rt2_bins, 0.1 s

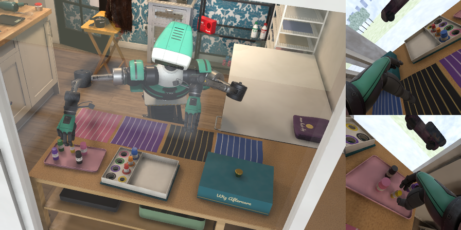R 564 -555 875, 0 -1 -100, 96 -29 0, 28, tips 15 25 125, 24 68 125, 7 68 125, -10 40 66, -22 39 60. L 585 22 976, 0 0 -100, -96 29 0, 96, tips 15 12 123, 21 -106 124, 4 -106 125, -13 -107 122, -28 -104 102. Base. Camera 1880 -331 1993, -79 17 -59, 16 99 7

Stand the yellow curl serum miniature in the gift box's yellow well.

0 128 128 125 128 128 128 179 128 128 128 128 128 128 128 128 128 128 128 128 128 128 128 128 128 128 128 128 128 0 128 128 128 128 128 128 128 128 128 128 128 128 128 128 128 128 128 128
